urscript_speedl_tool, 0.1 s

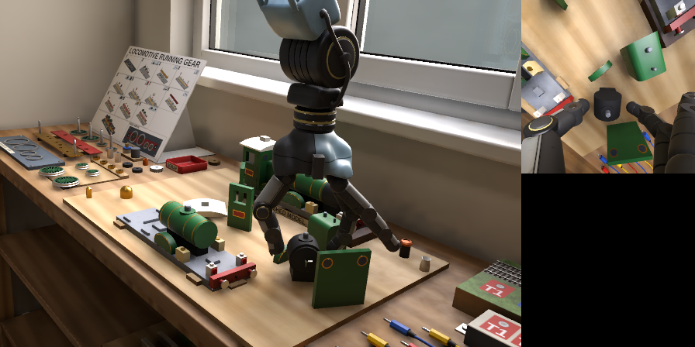R 91 328 703, 3 100 0, 100 -3 5, 64, tips 0 -45 176, 30 122 160, 0 42 178, -30 125 157. Camera 397, 2 30 95, 100 -7 0

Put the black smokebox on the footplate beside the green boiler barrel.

speedl(in_tool([-0.001, 0.003, 0.018, 0.00, 0.00, 0.00]), a=5)
rq_move(165)
set_thumb([0.000, 0.010, 0.000])
set_index([0.000, 0.000, 0.000])
set_middle([0.000, -0.030, 0.000])
set_ring([0.000, 0.000, 0.000])
